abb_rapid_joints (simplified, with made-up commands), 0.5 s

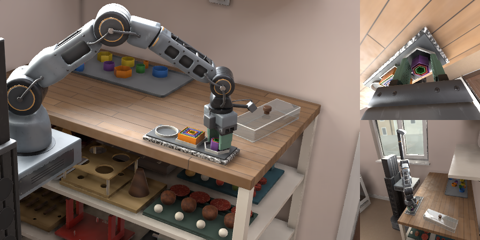R joints 59 43 78 2 55 -32, 350 -477 44, 6 -3 -100, -48 -88 0, 46. Torso joints 469. Base. Camera -1087 -1094 827, 80 42 -42, 49 -87 7
MoveAbsJ [59.4,43.2,78.3,2.5,55.1,-32.2], v10, fine, tool0;
g_MoveTo 46.0;
Set_torso [468.7];
Set_base [0.0,0.0,0.0];

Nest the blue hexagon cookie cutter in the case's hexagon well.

MoveAbsJ [59.4,41.9,77.5,2.5,57.0,-32.2], v40, fine, tool0;
g_MoveTo 44.0;
Set_base [0.1,0.0,0.0];
